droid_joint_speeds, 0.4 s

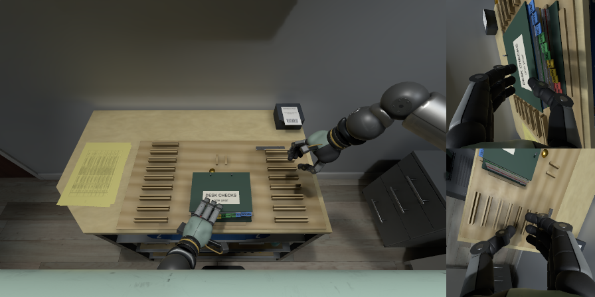R joints 50 63 -56 114 -74 -8 108, 479 -246 218, 15 34 -93, 89 36 28, 17, tips 0 -18 145, 23 17 146, 0 16 146, -23 16 146. L joints -16 34 -65 123 46 -26 -2, 351 35 121, 80 -33 -50, -44 25 -86, 21, tips 0 22 145, 23 -16 146, 0 -16 147, -23 -16 146. Torso joints 897. Base. Head 0 55. Camera 123 -2 793, 57 0 -82, 0 -100 0

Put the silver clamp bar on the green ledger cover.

[-0.01, 0.01, 0.00, 0.01, 0.01, 0.00, 0.00, 0.87, 0.000, 0.000, 0.000, 0.000, 0.000, 0.000, 0.000, 0.000, 0.000, 0.000, 0.000, 0.000, 0.43, 0.70, 0.10, 0.12, -0.92, -0.08, 0.34, 0.87, 0.000, -0.003, 0.000, 0.000, 0.000, 0.000, 0.000, 0.000, 0.000, 0.000, 0.000, 0.000, 0.000, 0.000, 0.000, 0.000, 0.00, 0.00]
